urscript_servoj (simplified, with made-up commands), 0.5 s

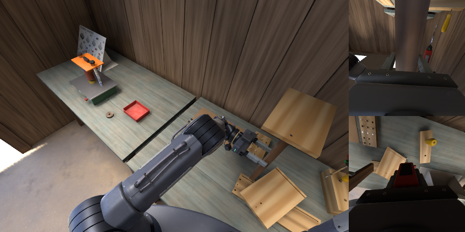R joints 21 24 -22 70 -7 74 -29, 424 -546 341, 0 1 -100, -17 -99 0, 42. L joints -43 88 -33 62 -75 -99 -134, 411 -277 253, -52 -85 0, 85 -52 0, 60. Torso joints 589. Base. Head 12 49. Camera 51 11 840, 64 14 -76, 21 -98 0
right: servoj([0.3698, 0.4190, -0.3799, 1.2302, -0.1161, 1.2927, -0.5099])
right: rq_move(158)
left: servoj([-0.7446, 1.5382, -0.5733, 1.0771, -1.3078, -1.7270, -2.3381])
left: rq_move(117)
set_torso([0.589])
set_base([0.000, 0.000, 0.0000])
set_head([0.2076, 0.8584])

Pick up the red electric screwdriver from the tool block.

right: servoj([0.3677, 0.4168, -0.3802, 1.2311, -0.1175, 1.2939, -0.5080])
right: rq_move(181)
left: servoj([-0.7448, 1.5365, -0.5728, 1.0802, -1.3060, -1.7306, -2.3478])
left: rq_move(140)
set_base([0.002, 0.052, -0.1983])
